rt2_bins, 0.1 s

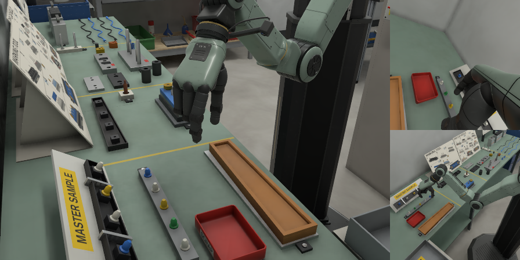R 522 -446 1063, 2 2 -100, 88 -48 1, 41, tips 20 14 149, 20 95 150, 8 52 90, -14 48 80. Base. Camera 1181 -484 1416, -88 2 -48, 3 100 0

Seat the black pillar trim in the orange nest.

0 116 109 127 128 128 119 169 128 128 128 128 128 128 128 128 128 128 128 128 128 128 128
